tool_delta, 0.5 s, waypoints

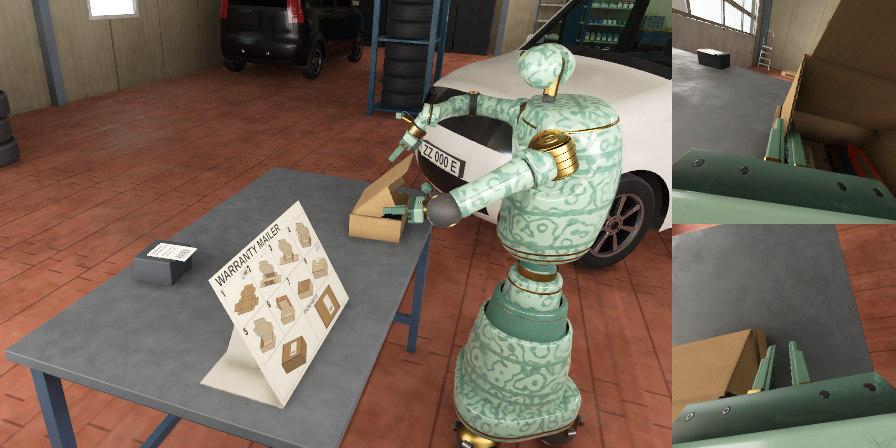R 237 580 1843, -56 82 14, 25 0 97, 16. L 193 662 1532, -96 15 22, 22 -2 98, 2. Base. Camera 1571, 2 43 90, 100 -4 0

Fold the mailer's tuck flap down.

R514438447500461500500 L499500500500498500498 B500500500
